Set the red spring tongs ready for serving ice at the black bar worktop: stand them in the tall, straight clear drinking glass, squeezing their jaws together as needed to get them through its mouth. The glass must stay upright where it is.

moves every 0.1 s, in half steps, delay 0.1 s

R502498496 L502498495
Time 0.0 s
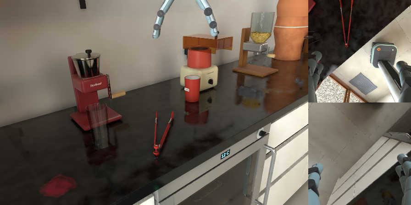C522 R700541437500600500401500516126t500425646i512574647m488574647e688510363 L519515407500600500599500484126t500575645i512426647m488426647e490440334

R502502496 L502500495
R501510497e501508502 L502510495e505504504
R501522497e499522503 L502522496e505518504
R501534497e499534503 L501532497e505530504
R501542497e501540502 L501542497e504538502
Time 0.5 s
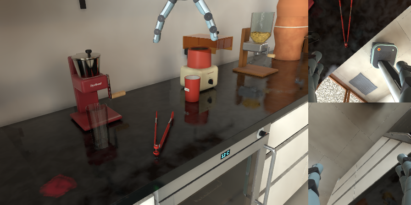C522 R700545437500600500401500516126t500425646i512574647m488574647e688513363 L519519407500600500599500484126t500575645i512426647m488426647e490442334

R501550497e500544500 L500550496e502542503
R502554496e500546500 L502554495e501544506
R502548496e500542500 L502546495e503540505
R502540496e501538502 L502540495e504536502
R502538496e501538502 L502538495e504534502
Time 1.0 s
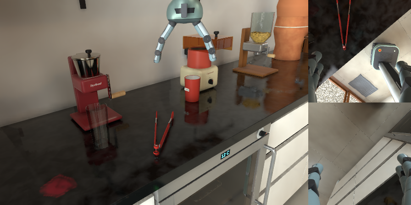C522 R700559437500600500401500516126t500425646i512574647m488574647e688525362 L519532407500600500599500484126t500575645i512426647m488426647e489455335

R502540496e501540502 L502540495e505536504
R501540497e501538502 L501538497e505534504
R501538497e499538503 L501536497e504534502
R501540497e501538502 L500538496e504536502
R501538497e501538502 L502540495e504536502
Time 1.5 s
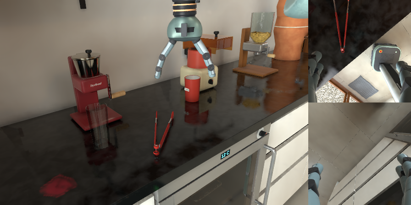C522 R700570437500600500401500516126t500425646i512574647m488574647e688536362 L519544407500600500599500484126t500575645i512426647m488426647e489466335

R501540497e501540502 L502540495e505536504
R502540496e501540502 L501540497e505536504
R502542496e501540502 L501540497e504536502
R502542496e501540502 L502540495e504538502
R501534497e499536503 L502532495e505534502
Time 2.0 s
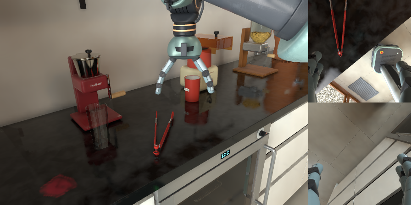C522 R700582437500600500401500516126t500425646i512574647m488574647e688548362 L519555407500600500599500484126t500575645i512426647m488426647e489478335

R501524497e500530504 L502524495e507526501
R501512497e500516504 L501512497e505512502
hold
hold
L502498495
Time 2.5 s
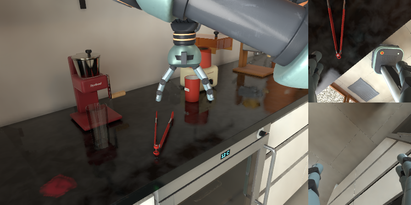C522 R700586437500600500401500516126t500425646i512574647m488574647e688555363 L519560407500600500599500484126t500575645i512426647m488426647e490485334

hold
hold
L485514511503500501500t500492500i500509500m500509500
L473530529504500502500t500488500i500512500m500512500
L477536550504500507500t500489500i500511500m500511500
L489532566504500511500t500491500i500511500m500511500
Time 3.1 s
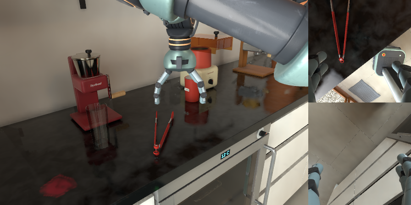C522 R700586436500600500401500516126t500425646i512574647m488574647e688555363 L515564411499600501599501484112t500566646i512436647m488436647e490484336

L471534555508502507500t500493500i500511500m500511500
L438540524514502497500t500494500i500511500m500511500
L422558496516500491500t500494500i500504500m500504500
L436572484515500489500t500494500i500503500m500503500
L467568486509500492500t500499500i500504500m500504500
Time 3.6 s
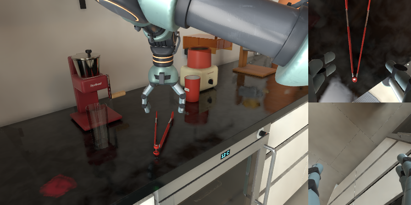C522 R700586437500600500401500516126t500425646i512574647m488574647e688555363 L502577420499599510599503483089t500555646i512449647m488449647e490489341

R504500500 L492552493505500497500t500504500i500500499m500500499
L502530496t500497500i500501500m500501500
L504508495500500500500t500488500i500508500m500508500
R500498496 L502498495t500498499i500501500m500501500
Lt500500499
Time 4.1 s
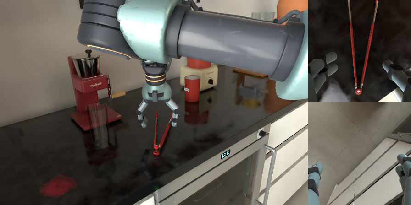C522 R701587437500600500401500516126t500425646i512574647m488574647e688555363 L500587420502599513599500483077t500548646i512454647m488454647e485502337

R498498497 Li500496500m500496500
L502506495
L504518495498500501500
L505530497494500501500
L503536498489500501500
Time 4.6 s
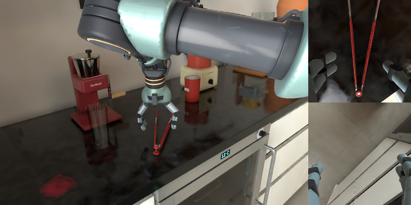C522 R700586437500600500401500516126t500425646i512574647m488574647e688555363 L500591419502599512599500483082t500550645i512451647m488451647e486501339

R501498497 L503534498492500502500
L503528498
L501516497500500500500
hold
L502496495
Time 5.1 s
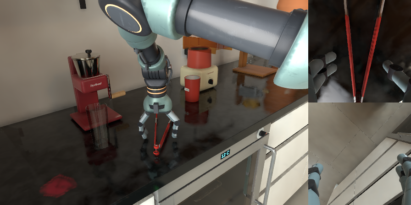C522 R700586437500600500401500516126t500425646i512574647m488574647e688555363 L500599420501600507599500483082t500550645i512451647m488451647e493494350

hold
Lt500497500i500501500m500501500
L501500497t500493500i500505500m500505500
L501506497t500494500
L502508495t500497500i500505500m500505500
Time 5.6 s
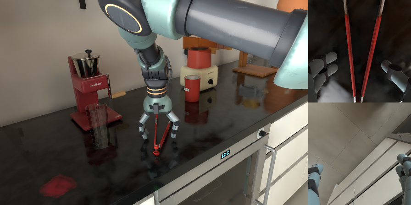C522 R700586437500600500401500516126t500425646i512574647m488574647e688555363 L500599420501600507599500483075t500546645i512454647m488454647e493494350

L502508495t500499500i500505500m500505500
L502508496t500499500i500505500m500505500
L502496496t500495500i500505500m500505500
Li500505500
Lt500495500i500505500m500505500
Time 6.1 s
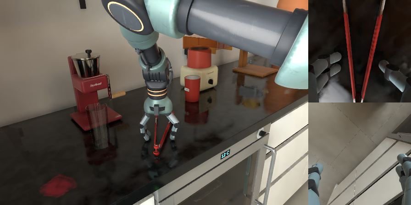C522 R700586437500600500401500516126t500425646i512574647m488574647e688555363 L500600420501600507599500483065t500542645i512461647m488459646e493494351

Lt500495500i500505500m500505500
Lt500495500i500505500m500505500
Lt500495500i500505500m500505500
Lt500495500i500505500m500505500
Lt500495500i500505500m500505500
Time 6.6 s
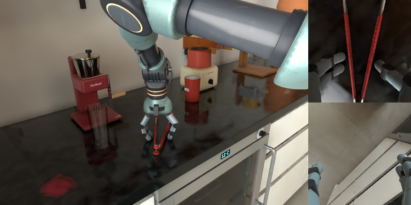C522 R700586437500600500401500516126t500425646i512574647m488574647e688555363 L500600420501600507599500483051t500535645i512468647m488466646e493494351

Lt500495500i500505500m500505500
Lt500495500i500505500m500505500
Lt500495500i500505500m500505500
Lt500495500i500505500m500505500
Lt500495500i500505500m500505500
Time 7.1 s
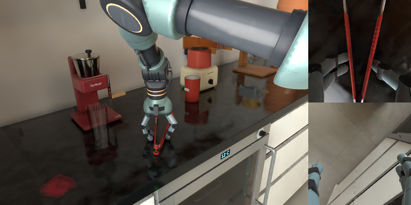C522 R700586437500600500401500516126t500425646i512574647m488574647e688555363 L500600420501600507599500483036t500527645i512475647m488473646e493494351

Lt500501500i500501500m500505500
Lt500501500m500505500
Lm500505500
Lm500505500
Lt500489497i500510497m500507498
L502496496t500475490i500520493m500517493
Lt500464483i500528489m500525489
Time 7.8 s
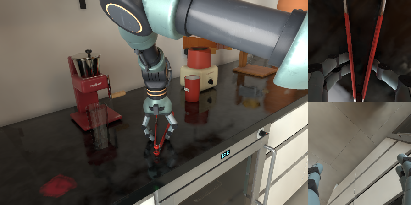C522 R700586437500600500401500516126t500425646i512574647m488574647e688555363 L500600420501600507599500483032t500527646i512477647m488479647e493494351

Lt500471485i500523490m500522490
Lt500478489i500521491m500521491
hold
hold
Li500521490m500522490
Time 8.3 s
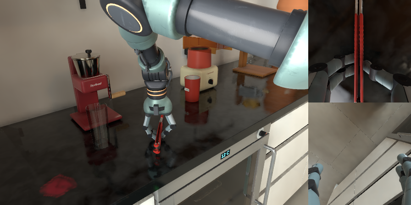C522 R700586437500600500401500516126t500425646i512574647m488574647e688555363 L500600420501600507599500483007t500512641i512488644m488489644e493494351

L502494495
L502492492
hold
hold
hold
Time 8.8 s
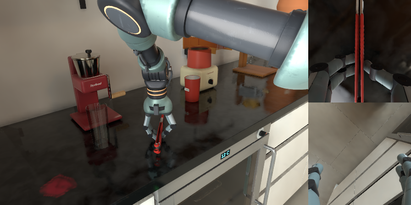C522 R700586437500600500401500516126t500425646i512574647m488574647e688555363 L500599419501600507599500483007t500513642i512488644m488489644e492495350

L496484498499504503500
L488470500498508505500
L480458502498512508500
L475452500495516512500
L469446502493520516500
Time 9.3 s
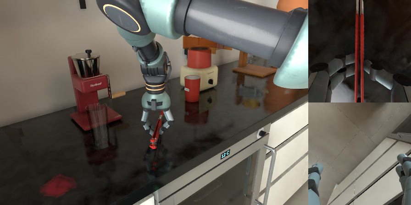C522 R700586437500600500401500516126t500425646i512574647m488574647e688555363 L497595420498600506598503478007t500513642i512488644m488489644e492493348

L465440504492524518500
L464434502490526519500
L463430500489526520500
L465426499486526524500
L471426498486526524500
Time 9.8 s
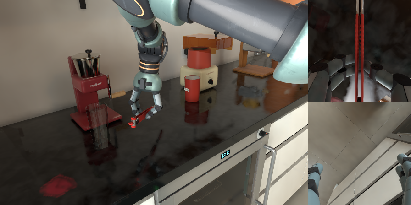C522 R700586437500600500401500516126t500425646i512574647m488574647e688555363 L487579421483598499589515456007t500513642i512488644m488489644e495487349

L475428496486524524500
L476430495486522524500
L479428496484522525500
L481428495485522527500
L485432494486520528500
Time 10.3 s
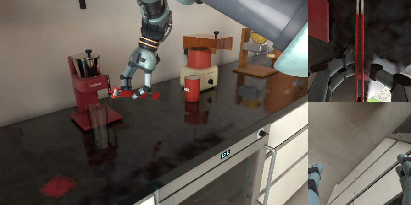C522 R700586437500600500401500516126t500425646i512574647m488574647e688555363 L479560421460591492572526435007t500513642i512488644m488489644e501478350

L487436493486518528500
L488436495487518530500
L491442496487518530500m500522488
L491446496487518530500
L492448498490518531500
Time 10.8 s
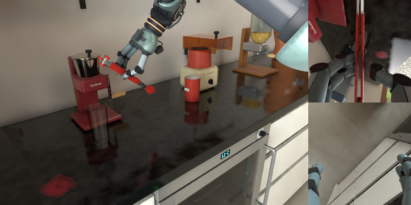C522 R700586437500600500401500516126t500425646i512574647m488574647e688555363 L475543420436576491551533420007t500513642i512489644m488489644e507471350

L492452498492518530500
L490454499490518531500
L489458501489520529500
L489462501489520529500
L488466502489520529500
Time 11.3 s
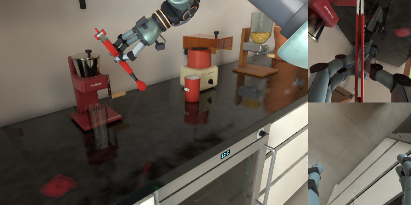C522 R700586437500600500401500516126t500425646i512574647m488574647e688555363 L471531421416555497526535410007t500513642i512489644m488489644e509468349

L487470501488520527500
L482472501486520528500
L478472498486518528500
L475476496483516526500
L470478492478514526500
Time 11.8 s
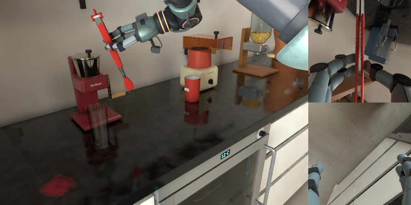C522 R700586437500600500401500516126t500425646i512574647m488574647e688555363 L466523422405531509500527404007t500513642i512489644m488489644e504471346

L465482487477510524500
L465486483478504522500
L468490479479500519500
L472492479481498515500
L480494481485498511500
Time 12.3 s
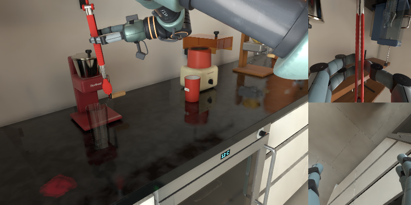C522 R700586437500600500401500516126t500425646i512574647m488574647e688555363 L457519420402513511490505401007t500513642i512489644m488489644e494482341

L487496485489498509500
L493498488
L499498494498498501500t500478489m500523488
hold
hold
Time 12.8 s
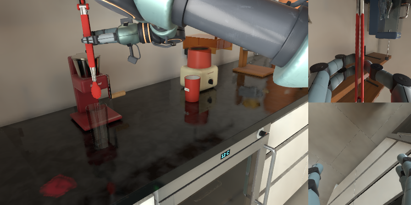C522 R700586437500600500401500516126t500425646i512574647m488574647e688555363 L453519417401509508491496400007t500513642i512489644m488490644e490488339

L495506491
L486516487502500499500
L486534487
L492550491
L501566493
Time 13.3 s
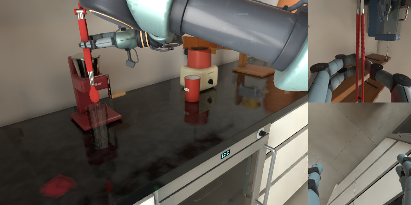C522 R700586437500600500401500516126t500425646i512574647m488574647e688555363 L451523416401509508492496400007t500513642i512489644m488490644e488493338

L504574495
L502578496
L502576496502500499500
L502570495
L502556496
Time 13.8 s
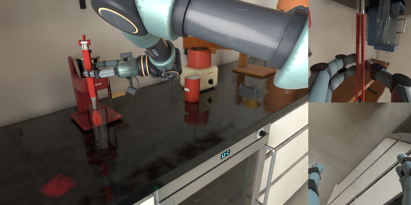C522 R700586437500600500401500516126t500425646i512574647m488574647e688555363 L451544416401508508492497400007t500513642i512489644m488490644e491494347

L502542496
L502526496
L502512496
hold
hold
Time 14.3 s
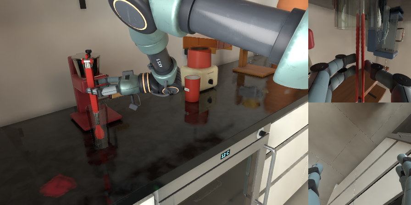C522 R700586437500600500401500516126t500425646i512574647m488574647e688555363 L451555416401509508491497400007t500513643i512489644m488490644e496494355

hold
hold
L502500496
L502504496
L500508496
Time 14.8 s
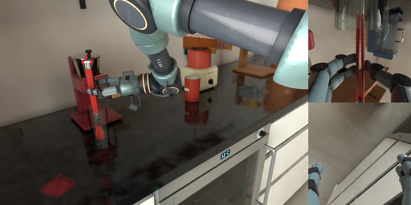C522 R700586437500600500401500516126t500425646i512574647m488574647e688555363 L451555416401509508491497400007t500513643i512489644m488490644e496494355

L500508496
L502508496
L502508496
L502508496
L502496496
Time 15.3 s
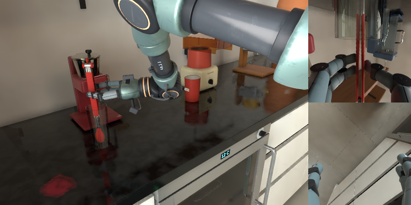C522 R700586437500600500401500516126t500425646i512574647m488574647e688555363 L451558416401508508491497400007t500513643i512489644m488490644e497494357

hold
hold
hold
hold
hold
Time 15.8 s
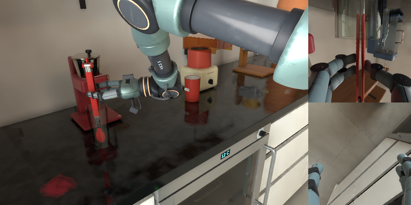C522 R700586437500600500401500516126t500425646i512574647m488574647e688555363 L451557416401509508491497400007t500514643i512489644m488490644e497494357

Lt500487495i500511496m500513494
Lt500499500i500501500m500501500
Lt500501500i500499500m500499500
Lt500502500i500497500m500498500
Lt500502499i500498499m500497499
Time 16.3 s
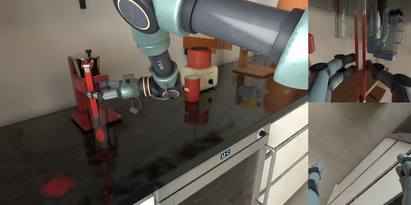C522 R700586437500600500401500516126t500425646i512574647m488574647e688555363 L451557416401509508491497400014t500518644i512486645m488487645e497494357

Lt500505500i500494500m500491500
Lt500517501i500481501m500479501
Lt500529500i500470500m500471501
Lt500523500i500476500m500478501
Lt500511500i500488500
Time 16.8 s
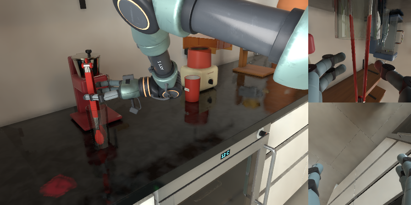C522 R700586437500600500401500516126t500425646i512574647m488574647e688555363 L451558416401509508491497400061t500540645i512462646m488464646e497494357

Lt500501501
hold
L505494497
L515492494
L528488493
L543486494
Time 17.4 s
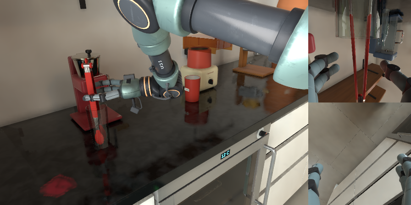C522 R700586437500600500401500516126t500425646i512574647m488574647e688555363 L452557416401509508491497400072t500545646i512455646m488456646e497494357

L558482493
L570480490
L576478489
L575478490
L567480492
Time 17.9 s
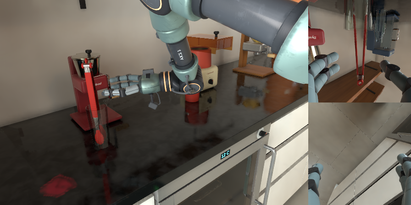C522 R700586437500600500401500516126t500425646i512574647m488574647e688555363 L468553414401509509491497400072t500545646i512455646m488456646e506486363

L553484493
L536488494
L516494496
L502496496
hold
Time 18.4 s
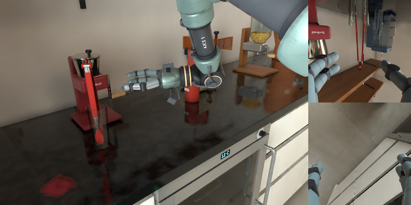C522 R700586437500600500401500516126t500425646i512574647m488574647e688555363 L480550413401509509491497400072t500545646i512455646m488456646e517479368

hold
hold
hold
L502498499
hold
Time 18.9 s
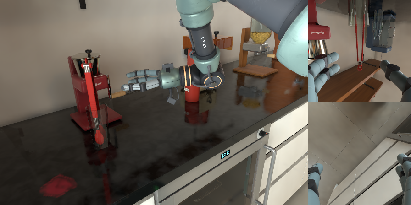C522 R700586437500600500401500516126t500425646i512574647m488574647e688555363 L480550413401509508491497400072t500545646i512455646m488456646e517479368

hold
hold
hold
hold
hold
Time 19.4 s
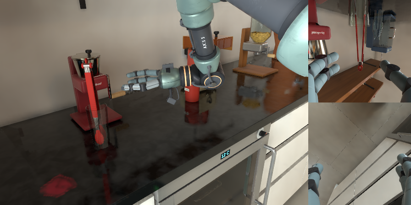C522 R700586437500600500401500516126t500425646i512574647m488574647e688555363 L480550414401509508491497400072t500545646i512455646m488456646e518479368

hold
hold
hold
hold
hold
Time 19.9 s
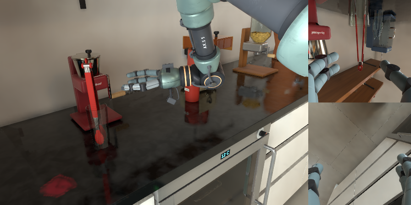C522 R700586437500600500401500516126t500425646i512574647m488574647e688555363 L480550414401509508491497400072t500545646i512455646m488456646e518479368

done
